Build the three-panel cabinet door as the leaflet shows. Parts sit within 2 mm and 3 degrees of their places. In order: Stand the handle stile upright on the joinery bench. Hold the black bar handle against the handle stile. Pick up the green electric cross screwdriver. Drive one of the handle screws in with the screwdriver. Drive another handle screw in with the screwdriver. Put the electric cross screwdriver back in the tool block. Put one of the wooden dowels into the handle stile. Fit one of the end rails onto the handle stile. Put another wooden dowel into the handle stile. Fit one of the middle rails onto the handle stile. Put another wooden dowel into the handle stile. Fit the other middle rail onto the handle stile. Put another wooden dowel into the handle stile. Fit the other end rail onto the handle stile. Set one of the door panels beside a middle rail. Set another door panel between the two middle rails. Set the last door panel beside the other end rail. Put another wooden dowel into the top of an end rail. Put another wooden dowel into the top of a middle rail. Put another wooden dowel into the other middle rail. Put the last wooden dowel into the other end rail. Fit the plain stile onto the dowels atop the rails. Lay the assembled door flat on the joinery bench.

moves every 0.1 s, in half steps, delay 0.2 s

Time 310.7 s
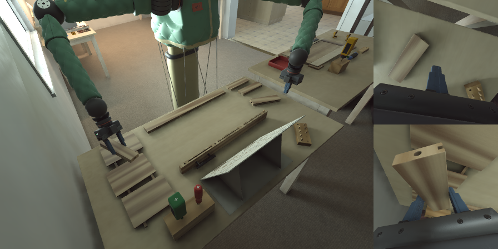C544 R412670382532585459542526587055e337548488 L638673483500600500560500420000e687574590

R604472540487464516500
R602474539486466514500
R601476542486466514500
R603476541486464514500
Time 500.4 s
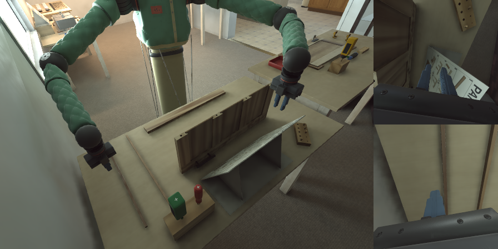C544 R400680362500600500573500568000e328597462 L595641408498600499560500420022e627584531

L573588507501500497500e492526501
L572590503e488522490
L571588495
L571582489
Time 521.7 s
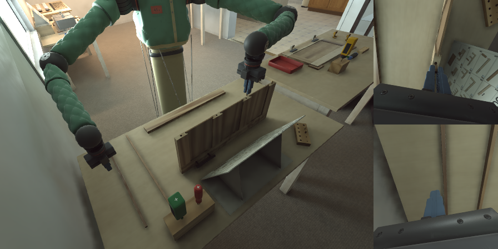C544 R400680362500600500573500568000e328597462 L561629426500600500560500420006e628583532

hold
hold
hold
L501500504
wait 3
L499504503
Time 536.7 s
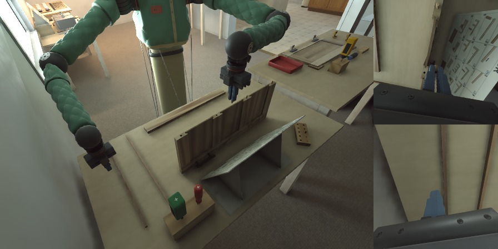C544 R400680362500600500573500568000e328597462 L537620400500600500560500420006e608581505

L455544493
L480538499
L496526501
L503512503
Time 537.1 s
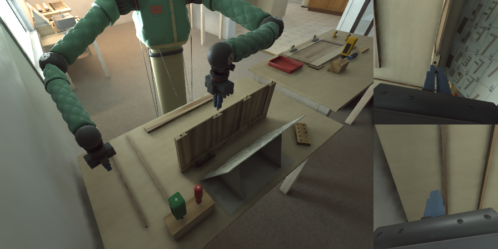C544 R400680362500600500573500568000e328597462 L524627398500600500559500420006e599585499

hold
hold
hold
hold
L503500503
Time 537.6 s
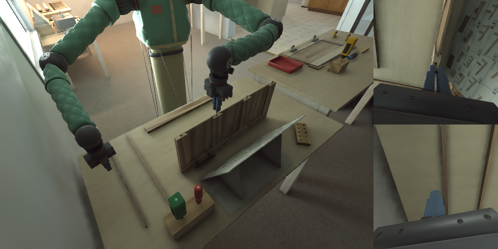C544 R400680362500600500573500568000e328597462 L523629398500600500559500420006e599587499

L504500505
hold
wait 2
L501504502
L501506502
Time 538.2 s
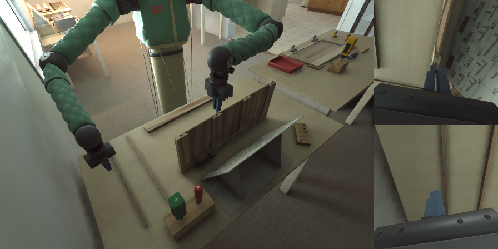C544 R400680362500600500573500568000e328597462 L524629398500600500559500420006e599587499

L501510502
L501512502500498500500
L501516502e494502496
L501516502
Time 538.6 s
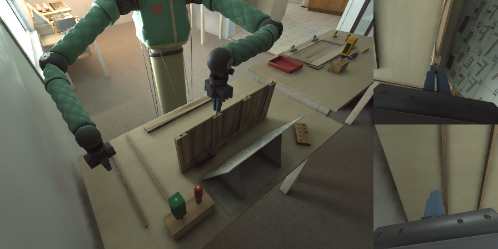C544 R400680362500600500573500568000e328597462 L524631398500600500560500420006e599587499

L503514503
L501514504
L503510503
L503510503
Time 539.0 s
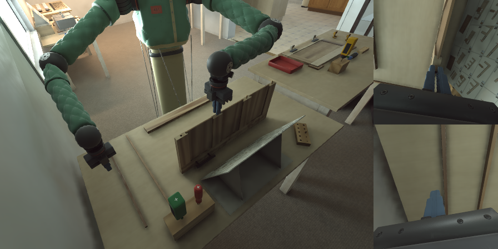C544 R400680362500600500573500568000e328597462 L524633398500600500560500420006e599588499

hold
hold
hold
L501500502
hold
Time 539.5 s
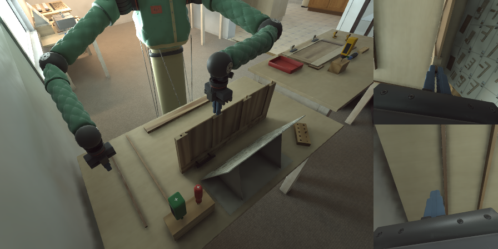C544 R400680362500600500573500568000e328597462 L524634397500600500560500420006e598588499

hold
L501500504
L501500504500500500511
hold
hold
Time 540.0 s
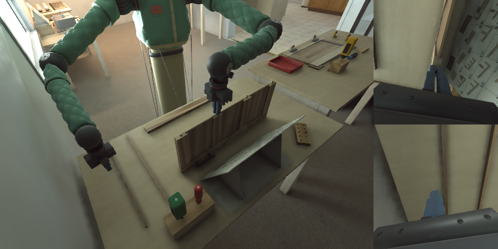C544 R400680362500600500573500568000e328597462 L524634397500600500560500420006e598588499

hold
hold
L501500504
L501496504
L501490504
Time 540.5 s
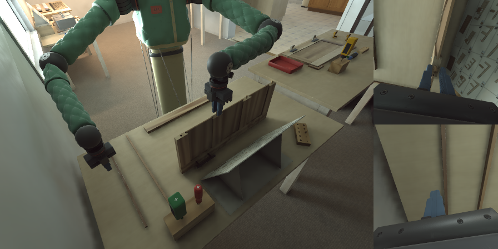C544 R400680362500600500573500568000e328597462 L524634397500600500560500420017e598588499

L501482504
L501480504
L503482503
L503490503
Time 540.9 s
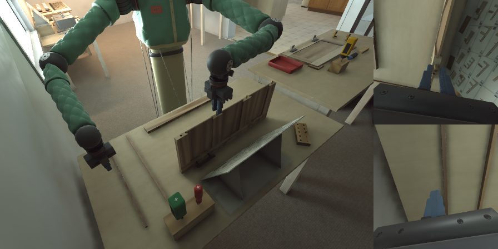C544 R400680362500600500573500568000e328597462 L524631398500600500560500420017e599587499

hold
hold
L501500502500500500483
hold
hold
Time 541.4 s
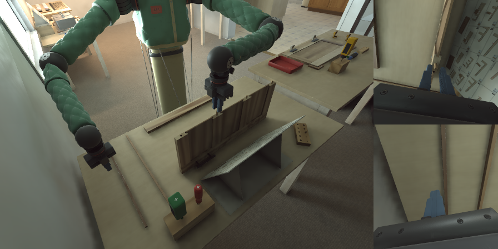C544 R400680362500600500573500568000e328597462 L524629398500600500560500420017e599586499

hold
hold
L501504504
L501508504
L501514504
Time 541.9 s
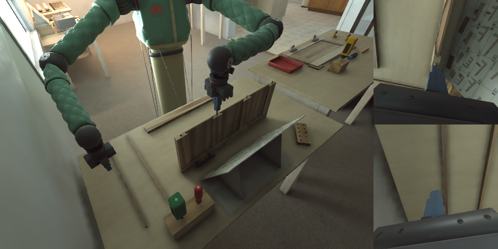C544 R400680362500600500573500568000e328597462 L524629398500600500560500420000e599586499

L501520502
L501524502
L501530504
L501532504
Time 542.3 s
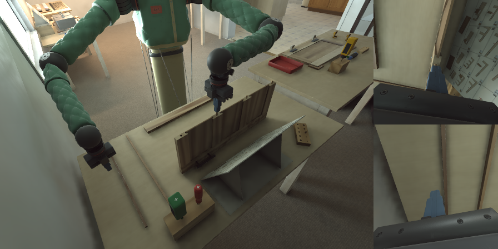C544 R400680362500600500573500568000e328597462 L524631398500600500560500420000e599587499

L501532504
hold
L501528504
hold
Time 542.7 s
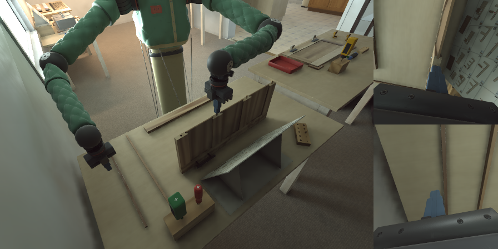C544 R400680362500600500573500568000e329597462 L524633398500600500560500420000e598588499

hold
L501518504500500500500
L501508504
L501488504
L500470504
L500458504
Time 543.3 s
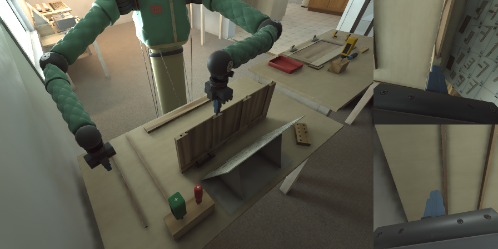C544 R400680362500600500573500568000e329597462 L524633398500600500560500420000e598588499

L500466504
L501482504
hold
L503500501
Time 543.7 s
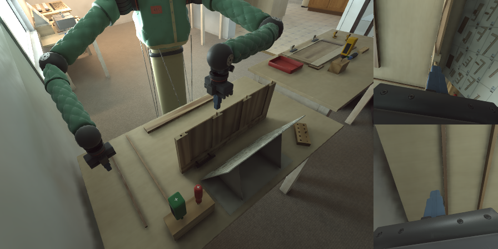C544 R400680362500600500573500568000e328597462 L524626398500600500560500420000e599586499

hold
L503500503500500500522e499494498
L517498506
L538496510
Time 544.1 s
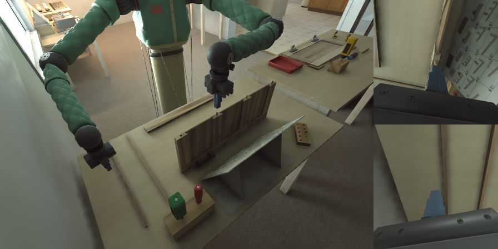C544 R400680362500600500573500568000e328597462 L524626398500600500560500420000e599585498

L569496513
L594496517
L610502521
L613510522e551494551
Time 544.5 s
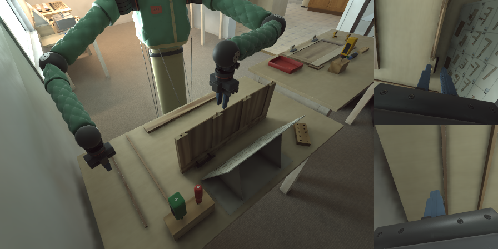C544 R400680362500600500573500568000e328597462 L531625399500600500560500420022e603584502

L615518522e548492550
L616524521
R501500502 L612534520
L612540520
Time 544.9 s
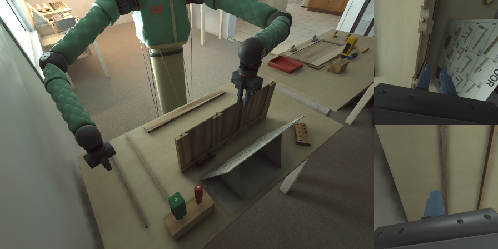C544 R400680362500600500573500568000e328597462 L554626403500600500560500420022e615582513

L608544520
L605546519
L603554519e522508537
L601558518e519508534
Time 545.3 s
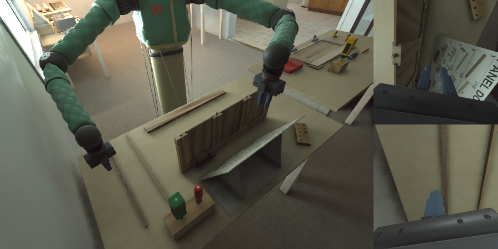C544 R400680362500600500573500568000e328597462 L577634406500600500560500420022e623584524

L601558518e516510531
L598562517
L599566519
L592566517
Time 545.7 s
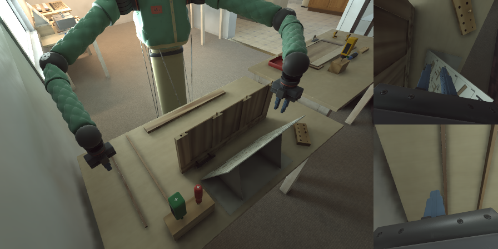C544 R400680362500600500573500568000e328597462 L598645410500600500560500420022e628586533

L592570519
L591570515
L592574517e495518504
L587572517e492516496
